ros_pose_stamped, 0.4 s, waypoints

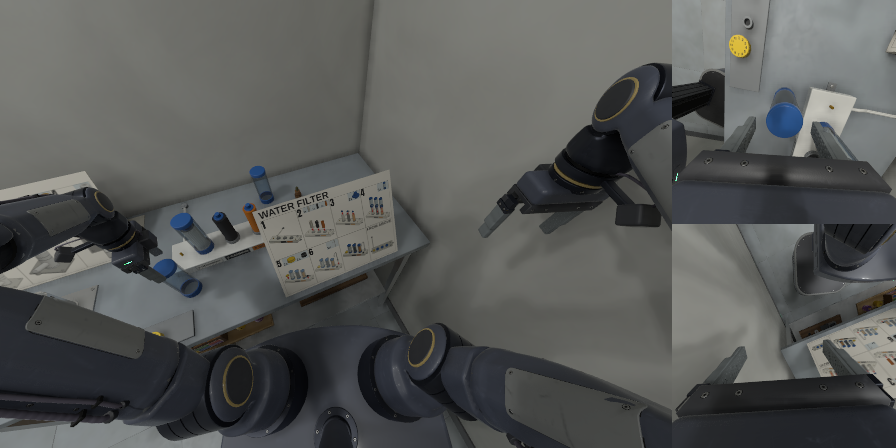R 260 -358 382, 0 0 -100, 0 100 0, 110. L 343 444 181, -1 0 -100, 90 44 0, 79. Base. Camera 45 -5 720, 59 -4 -80, -7 -100 0
right_pose: {position: {x: 0.2597, y: -0.3577, z: 0.3821}, orientation: {x: -0.001, y: -1.000, z: 0.000, w: 0.000}}
right_gripper: {position: 0.1100}
left_pose: {position: {x: 0.3431, y: 0.4442, z: 0.1811}, orientation: {x: -0.530, y: -0.848, z: 0.000, w: 0.003}}
left_gripper: {position: 0.0791}
base: {forward: 0.0000, left: 0.0000, turn_left: 0.000}

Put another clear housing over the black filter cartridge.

left_pose: {position: {x: 0.3437, y: 0.4437, z: 0.1059}, orientation: {x: -0.531, y: -0.848, z: 0.000, w: 0.001}}
